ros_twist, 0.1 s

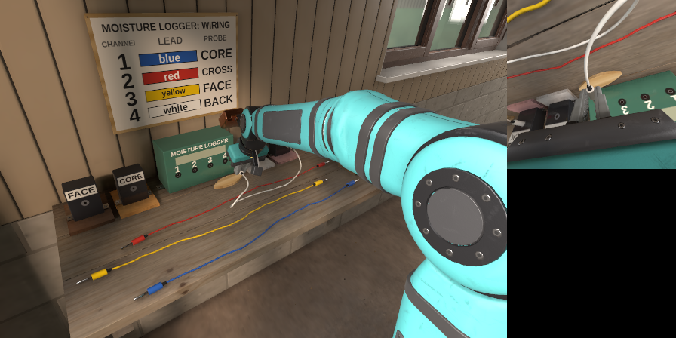R 753 76 77, 48 12 -87, -24 97 0, 13. Camera -3 241 540, 83 -23 -51, -25 -97 2

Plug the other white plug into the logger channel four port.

twist: {linear: {x: 0.062, y: 0.025, z: -0.010}, angular: {x: 0.00, y: -0.02, z: 0.06}}
gripper: {position: 0.000}
